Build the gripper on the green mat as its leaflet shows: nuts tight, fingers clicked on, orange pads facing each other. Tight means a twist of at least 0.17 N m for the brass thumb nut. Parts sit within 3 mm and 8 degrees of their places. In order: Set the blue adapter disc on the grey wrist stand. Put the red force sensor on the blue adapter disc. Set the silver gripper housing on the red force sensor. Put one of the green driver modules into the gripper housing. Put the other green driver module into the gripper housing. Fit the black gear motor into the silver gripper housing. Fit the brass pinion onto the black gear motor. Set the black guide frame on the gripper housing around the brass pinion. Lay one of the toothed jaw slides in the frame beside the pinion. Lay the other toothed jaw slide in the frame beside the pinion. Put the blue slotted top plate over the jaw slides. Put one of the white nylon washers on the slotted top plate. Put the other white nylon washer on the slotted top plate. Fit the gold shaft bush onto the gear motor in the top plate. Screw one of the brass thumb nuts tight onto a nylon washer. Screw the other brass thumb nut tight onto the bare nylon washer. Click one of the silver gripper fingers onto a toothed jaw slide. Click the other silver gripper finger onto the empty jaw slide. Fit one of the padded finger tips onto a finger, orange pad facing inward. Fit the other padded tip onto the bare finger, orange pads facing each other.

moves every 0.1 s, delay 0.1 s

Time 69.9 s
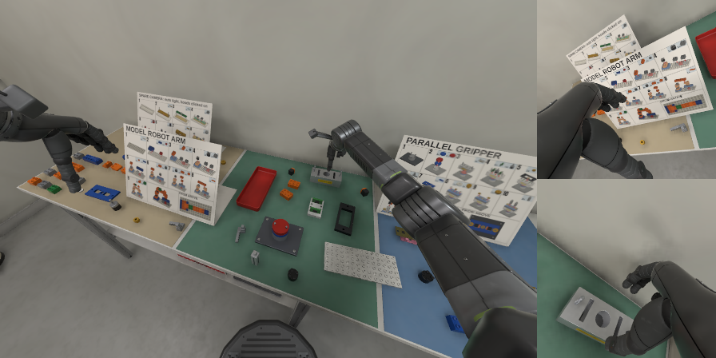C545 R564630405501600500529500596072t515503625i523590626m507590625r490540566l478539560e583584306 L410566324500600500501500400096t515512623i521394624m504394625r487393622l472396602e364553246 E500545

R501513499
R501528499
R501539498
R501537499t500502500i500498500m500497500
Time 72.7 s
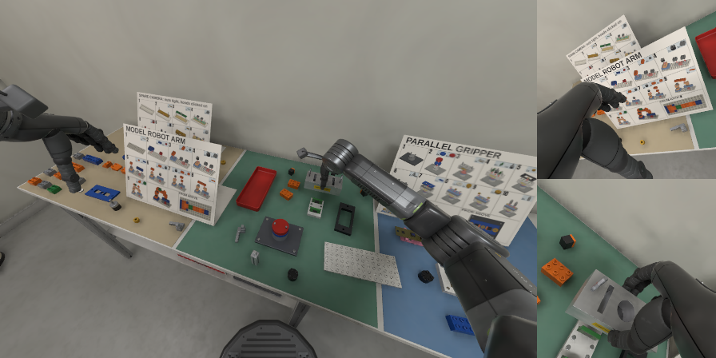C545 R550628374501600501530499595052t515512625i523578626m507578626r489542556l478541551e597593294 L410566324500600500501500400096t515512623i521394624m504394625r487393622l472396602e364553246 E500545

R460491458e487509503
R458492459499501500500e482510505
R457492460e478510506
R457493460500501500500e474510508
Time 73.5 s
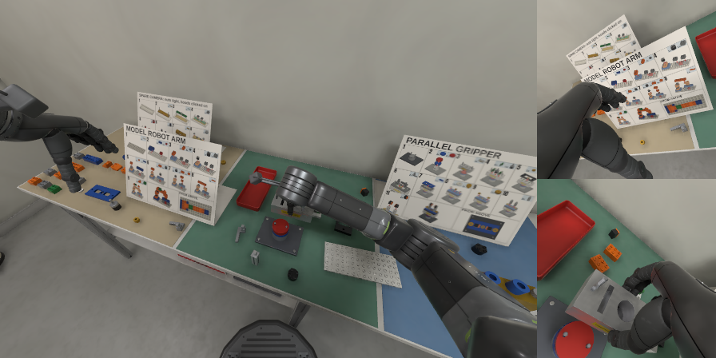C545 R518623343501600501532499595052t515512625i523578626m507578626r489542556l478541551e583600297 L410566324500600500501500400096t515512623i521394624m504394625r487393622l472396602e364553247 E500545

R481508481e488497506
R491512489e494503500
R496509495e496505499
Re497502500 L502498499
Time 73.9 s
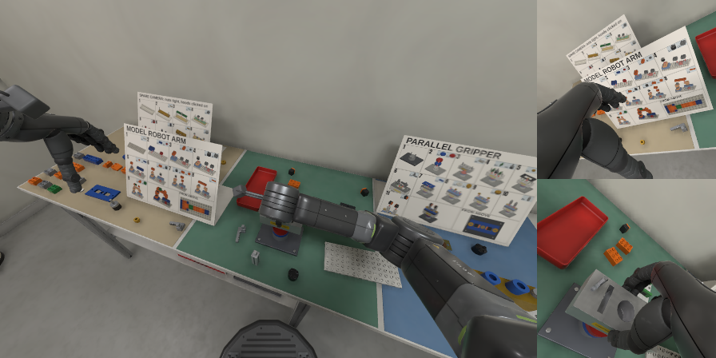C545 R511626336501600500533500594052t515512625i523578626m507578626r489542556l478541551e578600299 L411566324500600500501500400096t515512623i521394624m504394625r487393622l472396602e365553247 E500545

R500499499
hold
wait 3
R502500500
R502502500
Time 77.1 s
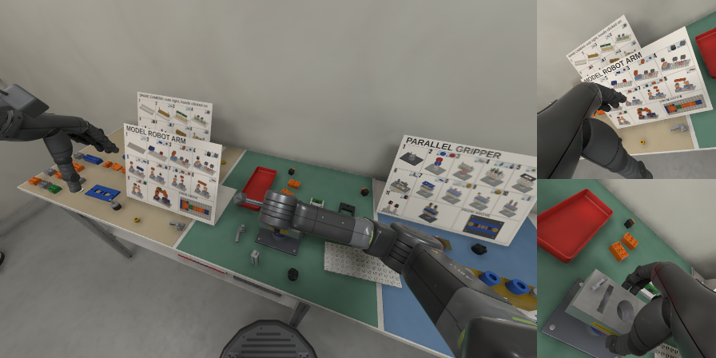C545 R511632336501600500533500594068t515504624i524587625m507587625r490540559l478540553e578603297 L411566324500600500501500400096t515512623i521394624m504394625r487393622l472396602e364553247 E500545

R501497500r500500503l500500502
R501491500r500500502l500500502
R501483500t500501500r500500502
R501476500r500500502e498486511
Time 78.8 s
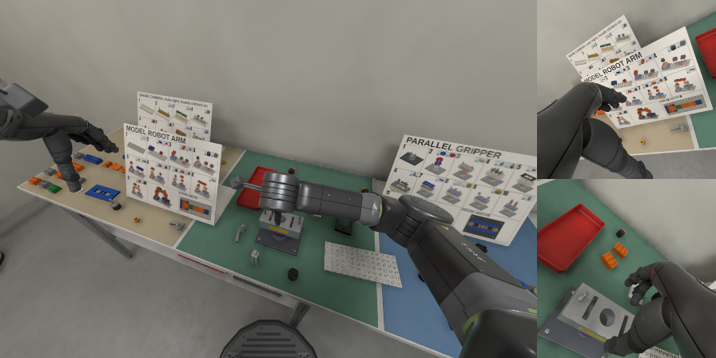C545 R511619336501600500533500594067t515497625i519599626m504558609r490540566l478539559e579589306 L411566324500600500501500400096t515512623i521394624m504394625r487393622l472396602e364553247 E500545

hold
hold
Rm500500497
hold
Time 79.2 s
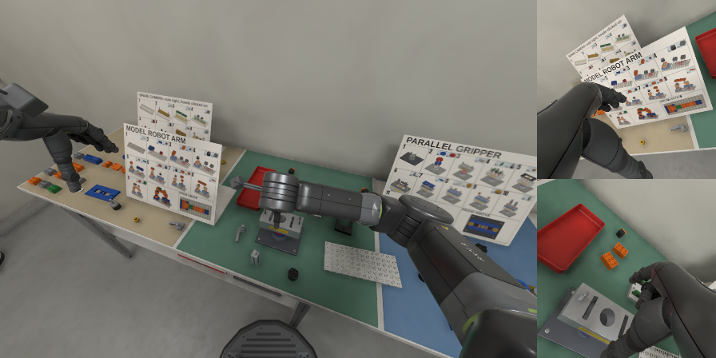C545 R511619336501600500533500594072t515488623i516605624m506544575r490540566l478539559e579589306 L411566324500600500501500400096t515512623i521394624m504394625r487393622l472396602e364553247 E500545

Rm500500499
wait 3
R503486501500498500500t500505501i499489501e502487505
R507475503500495500500t500510502i499484502e510473508
R519476511500486500500t500511501i499484501e533462503
R531489519500476500500t500513500i500487500e553468489
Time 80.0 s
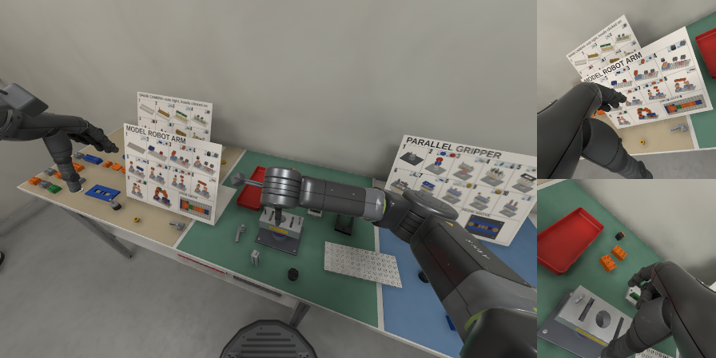C545 R512614336501600500530499595062t515493624i515595625m506544575r490540566l478539559e581585307 L411566324500600500501500400096t515512623i521394624m504394625r487393622l472396602e365553247 E500545

R542497526499468501500t500510500i500490500e565479474
R546500529499465501500t500511500i500495500e562490465
R547500530500464501500t500503500i500497500
R547500530501463501500t501513499i502486498m500500498r500501498l501501499
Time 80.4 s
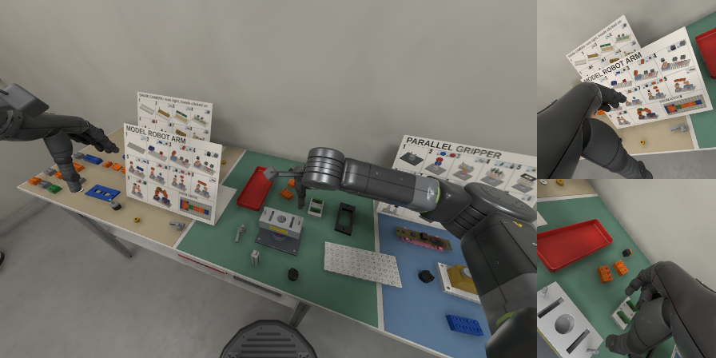C545 R525612345501600499493501600041t515507625i515581625m506544575r490540566l478539559e602575300 L411566324500600500501500400096t515512623i521394624m504394625r487393622l472396602e364553247 E500545

R543504528501462501500t500502500i500499500m500500499r500501500l501500500
R538511524500462501500t500504500r500500501
R526525517501463502500m500500501l500500501
R515538510501464502500i500502500
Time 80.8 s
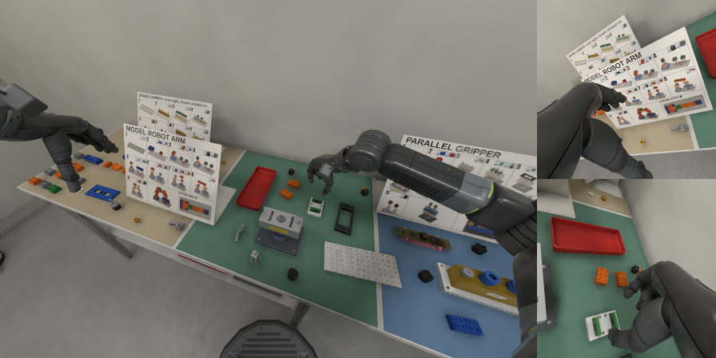C545 R541614356501600499445501583032t515513624i515578625m506544573r490540566l479539559e616572289 L410566324500600500501500400096t515512623i521394624m504394625r487393622l472396602e364553247 E500545

R506545504501466501500
R502544501501469500500
R500537499501474500500
R500530499500479500500
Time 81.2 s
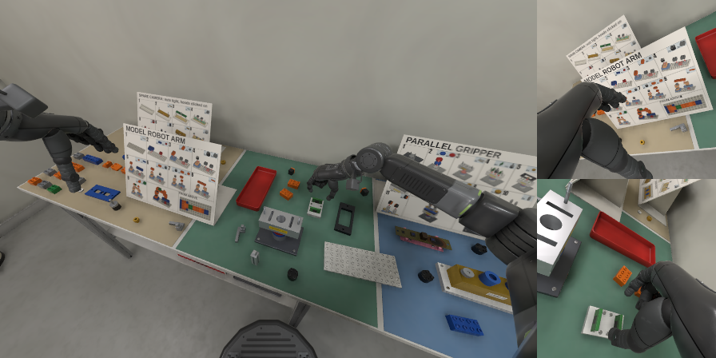C545 R545630359500600500414500550033t515514625i515580625m506544574r490540566l479539560e614578288 L410566324500600500501500400096t515512623i521394624m504394625r487393622l472396602e364553247 E500545

R501517499500488500500
R501507499500495500500
hold
hold
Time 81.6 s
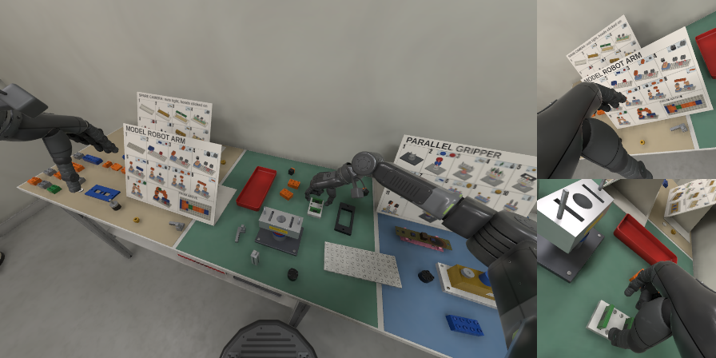C545 R545638359500600500406500533033t515514625i515580625m506544574r490540566l479539560e611583289 L410566324500600500501500400096t515512623i521394624m504394625r487393622l472396602e364553247 E500545

hold
R501508500
R501517500
R501523499
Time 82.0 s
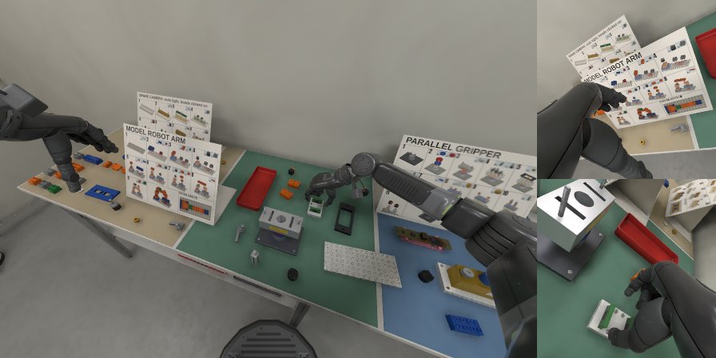C545 R545640359500600500405500533033t515514625i515580625m506544574r490540566l479539560e611583290 L410566324500600500501500400096t515512623i521394624m504394625r487393622l472396602e364553247 E500545

R501520500t500503500i500497500
R501516499t500509500i500492500
R500511499t500512500i500488500e498502500
R500506499t500512500i500488500
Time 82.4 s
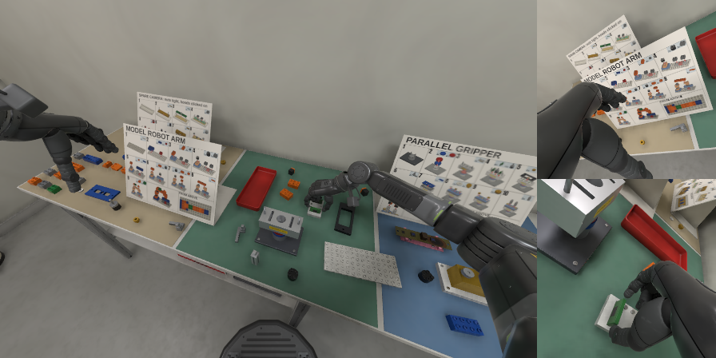C545 R545648359500600500405500533025t515519625i515574625m506544574r490540566l479539560e609587289 L410566324500600500501500400096t515512623i521394624m504394625r487393622l472396602e364553247 E500545

R501502500t500501499i500498499
Rt501506498i501493498m500500498r500500498l500500498
R501501499t501512497i502488497m500500497r500500497
Rt501514497m500500497l501500497
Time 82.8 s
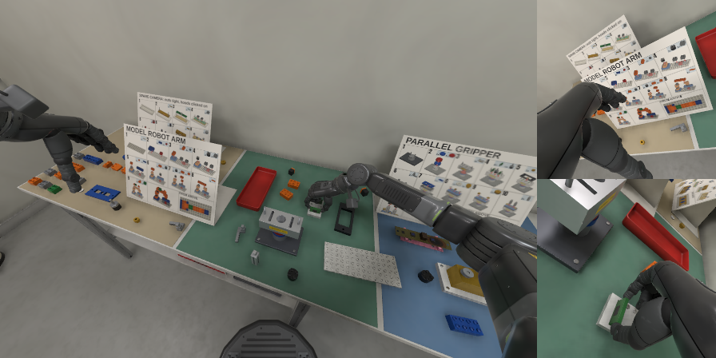C545 R545649359500600500405500533022t515521624i515572625m506544573r490540565l479539559e608587290 L410566324500600500501500400096t515512623i521394624m504394625r487393622l472396602e364553247 E500545

Rt501515497i502486497m500500497r500500497
Rm500500497r500500497l501501497
Rm500500497r500500497
Rm500500497r500500497l500500498
R501496500m500500497r500500497l500500498
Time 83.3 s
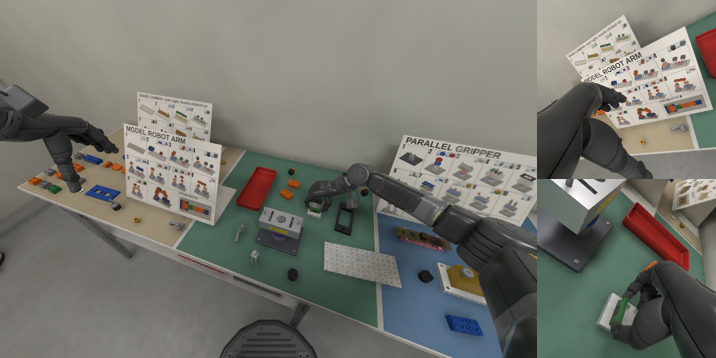C545 R545649359500600500406500533021t515522624i515571625m506544569r490540561l479540555e608587289 L410566324500600500501500400096t515512623i521394624m504394625r487393622l472396602e364553247 E500545

R501490500
R499480499500502500500m500500497r500501498l500501498
R496472498500505500500
R491464495501511500500
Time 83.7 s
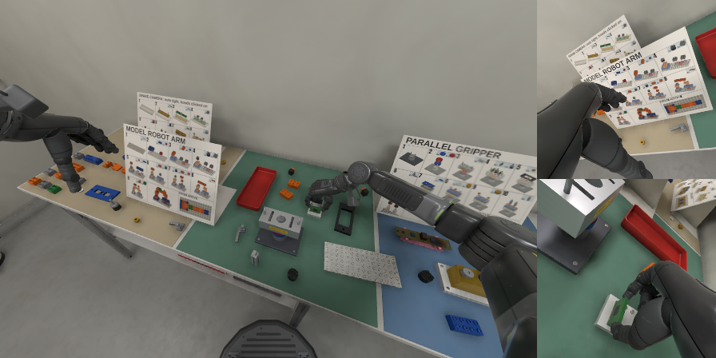C545 R545646359500600500406500533021t515522624i516571625m506544565r490540558l479540553e609586289 L410566324500600500501500400096t515512623i521394624m504394625r487393622l472396602e364553247 E500545

R485459492500519500500m500501498r500501499l500501499
R479453488500527500500e510485497
R475448486500532500500e504489501
R472443485500536500500r499501499
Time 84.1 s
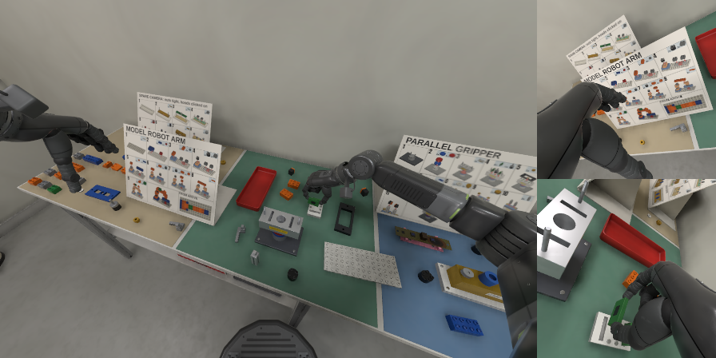C545 R539631356500600500416500554021t515522624i516571625m506545563r490541557l478541552e613580288 L410566324500600500501500400096t515512623i521394624m504394625r487393622l472396602e364553247 E500545

R470440486500538501500
R468446485500539501500
R465460483500538500500
R461482481499538500500e453494537
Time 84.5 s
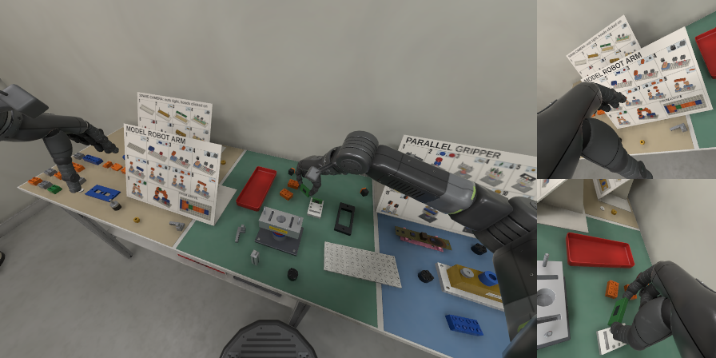C545 R528609351500600501452499588021t515522624i516571625m506545562r490542556l478542551e610575294 L410566324500600500501500400096t515512623i521394624m504394625r487393622l472396602e364553247 E500545

R456507479499537500500e442502536
R457524478499535499500
R459529479500531499500
R469528484500526500500e449511515
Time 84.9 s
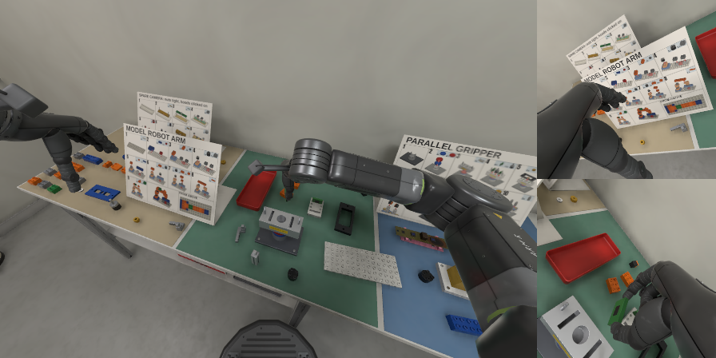C545 R512608343500600500500500600021t515522624i516571625m506545562r490542556l478542551e590576307 L410566324500600500501500400096t515512623i521394624m504394625r487393622l472396602e364553247 E500545

R482526489500521500500e465501510
R493520495500515500500e480496506
R499512497500508500500e489497503
R500505499500503500500e495494503
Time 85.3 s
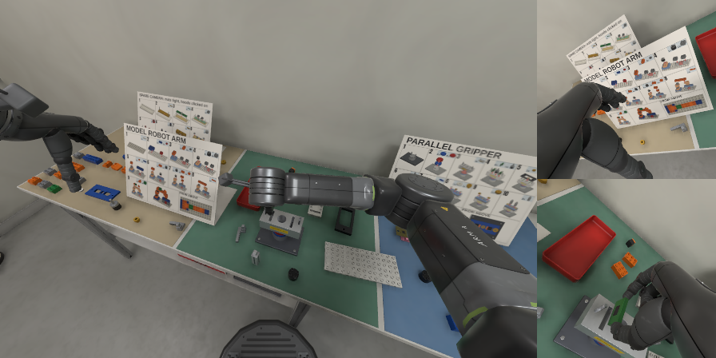C545 R503618338500600501530499596021t515522624i516571625m506545562r490542556l478542551e575578311 L411566324500600500501500400096t515512623i521394624m504394625r487393622l472396602e365553247 E500545

Re497496502
hold
hold
Rt502514497r500501499
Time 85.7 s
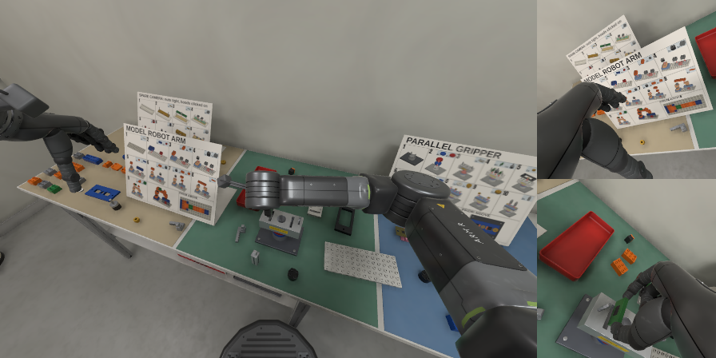C545 R503620338500600500532499595021t515522624i516571625m506545562r490542556l478542551e574577312 L411566324500600500501500400096t515512623i521394624m504394625r487393622l472396602e365553247 E500545

hold
R502501499500501500500
R502504498e499496501
R502505498500501500500e499493502
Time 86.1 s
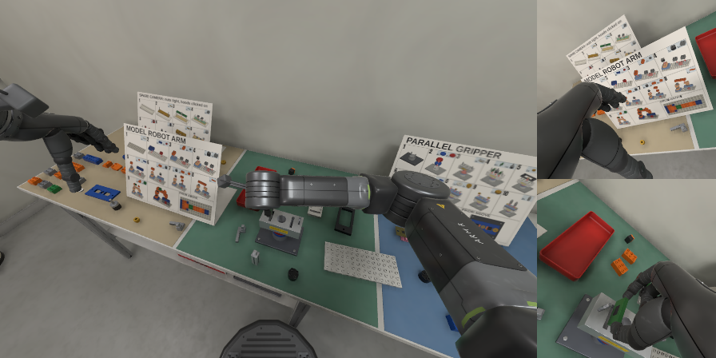C545 R503620338500600500532499595021t516522624i516572625m506545562r490543556l478542551e574577312 L411566324500600500501500400096t515512623i521394624m504394625r487393622l472396602e365553247 E500545

R502505499500501500500e499493502
R502506499e499497501
R501505499
R501505499
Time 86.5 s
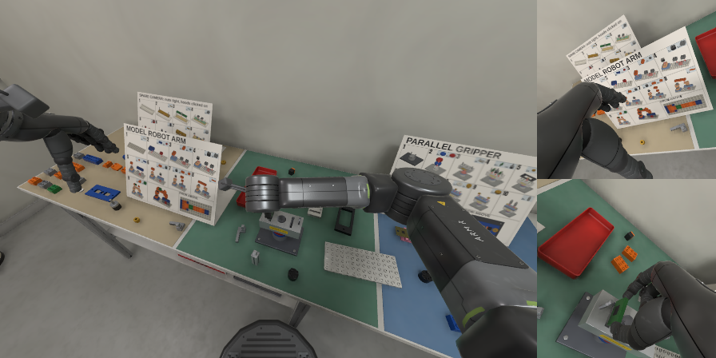C545 R503623338501600500534500594021t516522624i516572625m506545562r490543556l478542551e574575312 L411566324500600500501500400096t515512623i521394624m504394625r487393622l472396602e365553247 E500545

R501505499
R501506499
R501506499
R501506499
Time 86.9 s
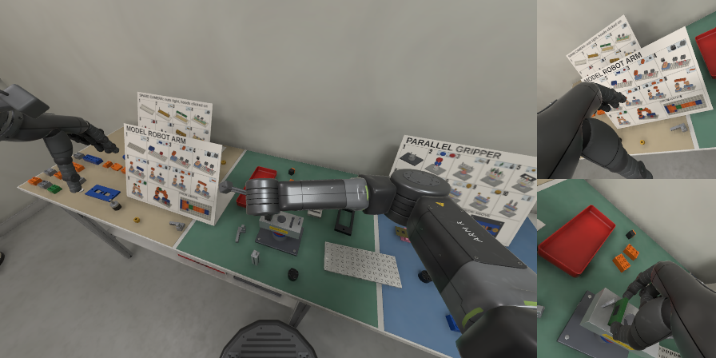C545 R503625338501600500534500594021t516522624i516572625m506545562r490543556l478542551e574576312 L411566324500600500501500400096t515512623i521394624m504394625r487393622l472396602e365553247 E500545

R501505499
hold
hold
hold
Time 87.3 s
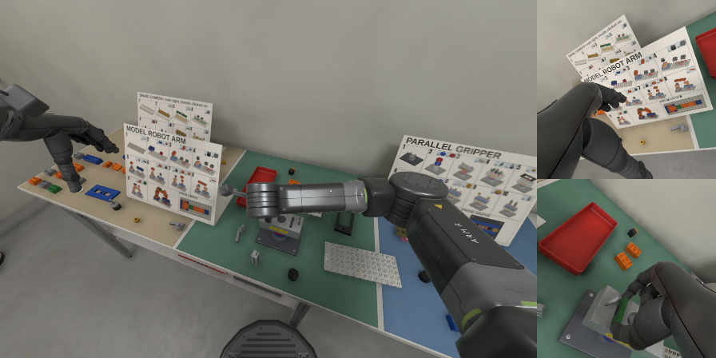C545 R503627338501600500534500594021t516522624i516572625m506545562r490543556l478542551e574578312 L411566324500600500501500400096t515512623i521394624m504394625r487393622l472396602e365553247 E500545

Rt501511498i501490498
Rt500504500i500496500
Rt500499500i500501500
Rt500499500i500501500
Rt500498500i500502500
Rt500498500i500502500
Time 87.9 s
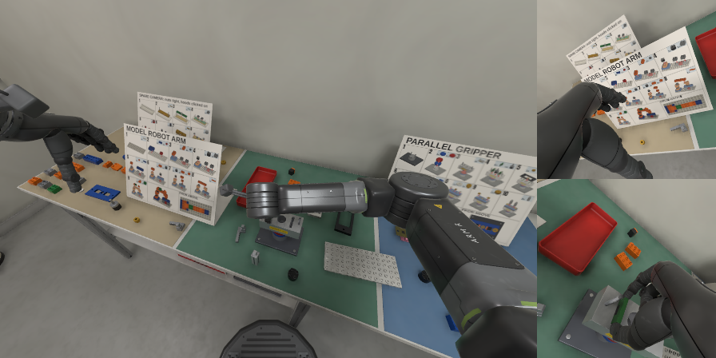C545 R503627338501600500534500594024t516520624i515573625m506545562r490543556l478542551e574578312 L411566324500600500501500400096t515512623i521394624m504394625r487393622l472396602e365553247 E500545

Rt500496500i500504500
Ri500503500m500499503r500499502l500499502
Rm500499507r500497503l500498504
Ri500501500m500499509r500498506l500499503
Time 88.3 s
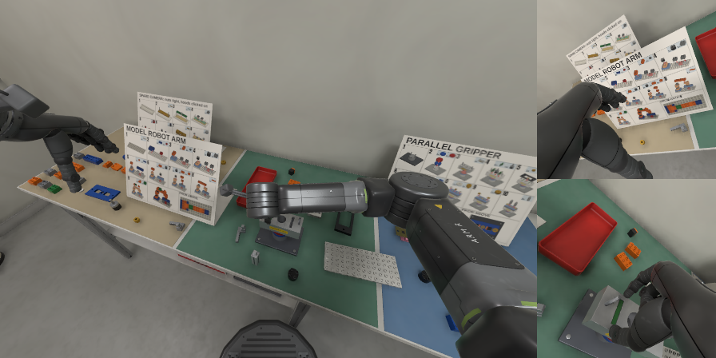C545 R503627338501600500534500594029t515517624i515577625m506545563r490542556l478541552e574578312 L411566324500600500501500400096t515512623i521394624m504394625r487393622l472396602e365553247 E500545

R501498500r500499504l501498503
R502488500m500500505l501498503
R504478502500497500500r500500502l501499503
R515480509500488500500r500500502
